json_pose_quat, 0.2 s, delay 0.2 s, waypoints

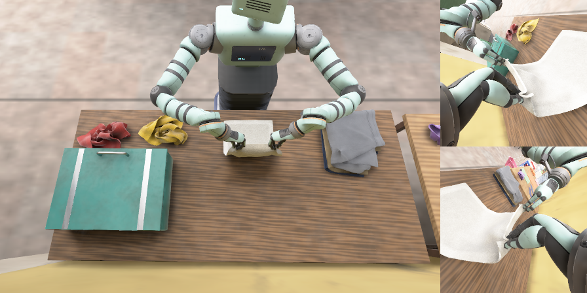R 551 -79 226, 18 0 -98, 3 100 1, 0, tips 12 33 106, 18 45 106, 5 46 107. L 551 82 226, 28 -1 -96, -3 100 -1, 0, tips 13 -30 105, 18 -42 105, 4 -44 106. Base. Camera 872 -132 1135, -33 -1 -94, -1 100 -1
{"right": {"position": [0.551, -0.079, 0.226], "rotation": [0.093, 0.015, 0.996, 0.002], "gripper": 0.000, "thumb": [0.012, 0.033, 0.106], "index": [0.018, 0.045, 0.106], "middle": [0.005, 0.046, 0.107]}, "left": {"position": [0.551, 0.082, 0.226], "rotation": [0.140, -0.016, 0.990, -0.005], "gripper": 0.000, "thumb": [0.013, -0.030, 0.105], "index": [0.018, -0.042, 0.105], "middle": [0.004, -0.044, 0.106]}, "base": [0.000, 0.000, 0.000]}

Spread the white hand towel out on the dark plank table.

{"right": {"position": [0.573, -0.080, 0.221], "rotation": [0.086, 0.016, 0.996, 0.005], "thumb": [0.018, 0.073, 0.084], "index": [0.016, 0.021, 0.093], "middle": [0.004, 0.030, 0.098]}, "left": {"position": [0.573, 0.081, 0.222], "rotation": [0.132, -0.016, 0.991, 0.000], "thumb": [0.017, -0.067, 0.084], "index": [0.015, -0.020, 0.093], "middle": [0.004, -0.030, 0.098]}, "base": [0.000, -0.001, 0.000]}
